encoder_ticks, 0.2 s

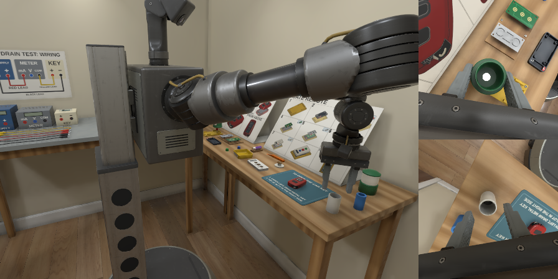R joints 129 61 -133 119 -75 12 97, 423 -439 82, 0 0 -100, -71 70 0, 50. L joints 110 74 -115 111 -53 20 -116, 479 377 72, 20 -52 -83, -93 -36 0, 51. Torso joints 621. Base. Camera -163 -807 412, 42 85 -32, 90 -44 2
3517,2745,540,3401,1191,2187,3149,50,3304,2887,736,3311,1450,2280,723,51,621,0,0,2048

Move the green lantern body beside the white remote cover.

3511,2744,539,3403,1196,2180,3153,50,3282,2830,751,3380,1495,2217,826,41,621,0,0,2048
